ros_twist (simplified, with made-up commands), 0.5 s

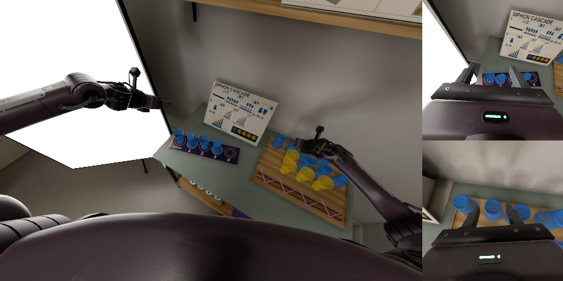R 619 -462 884, 65 -14 -75, -21 -98 0, 59. L 598 274 1147, 72 -22 -66, -29 -96 1, 78. Base. Camera 127 6 1562, 56 5 -83, 9 -100 0

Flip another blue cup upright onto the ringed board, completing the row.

right_twist: {linear: {x: 0.017, y: 0.001, z: -0.037}, angular: {x: 0.00, y: 0.00, z: -0.02}}
right_gripper: {position: 0.059}
left_twist: {linear: {x: 0.000, y: 0.000, z: 0.000}, angular: {x: 0.00, y: 0.00, z: 0.00}}
left_gripper: {position: 0.078}
cmd_vel: {linear: {x: 0.000, y: 0.000}, angular: {z: 0.000}}
